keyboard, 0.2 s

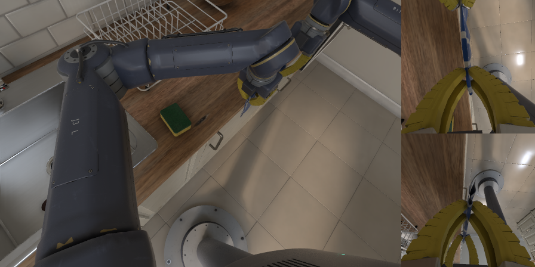R 319 493 462, -22 95 -21, 71 0 -71, 2. L 216 493 359, 21 95 22, 71 0 -71, 2. Camera 1495, 10 91 41, 99 -11 0

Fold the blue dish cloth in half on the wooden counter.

R> d2 f22 s2 z3 L> d2 f22 s3 z3
